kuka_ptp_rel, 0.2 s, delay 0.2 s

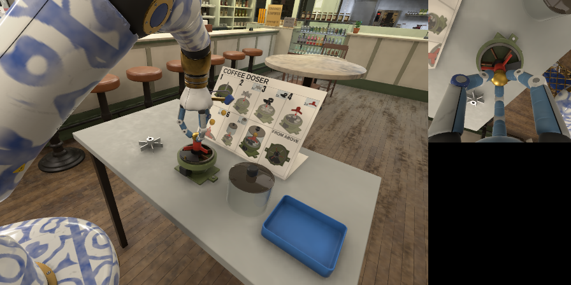R joints 15 43 56 88 -38 69 -149, 536 178 960, 1 0 -100, -96 -28 -1, 24, tips 0 -20 146, 17 11 146, -17 9 146. Torso joints 507. Base. Camera 220 -279 1280, 55 65 -53, 78 -62 4

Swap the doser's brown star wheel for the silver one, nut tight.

PTP_REL {A1 -1.65, A2 -1.22, A3 -2.84, A4 -0.32, A5 2.21, A6 -0.61, A7 16.85}
GRIP(30.2)
SET_thumb({thumb_x 0.0, thumb_y -2.5, thumb_z -0.1})
SET_index({index_x 1.0, index_y 0.7, index_z -0.3})
SET_middle({middle_x -1.9, middle_y 1.2, middle_z -0.1})
SET_torso({t1 -0.8})
